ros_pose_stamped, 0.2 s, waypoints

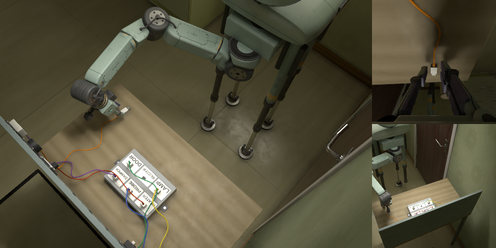R 655 -262 48, -35 5 -94, -15 -99 0, 30. Camera 1004 316 1250, -35 -25 -90, -63 77 3
pose: {position: {x: 0.6554, y: -0.2621, z: 0.0483}, orientation: {x: -0.981, y: 0.075, z: 0.177, w: 0.013}}
gripper: {position: 0.0301}

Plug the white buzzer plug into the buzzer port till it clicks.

pose: {position: {x: 0.6485, y: -0.2612, z: 0.0310}, orientation: {x: -0.982, y: 0.074, z: 0.176, w: 0.013}}
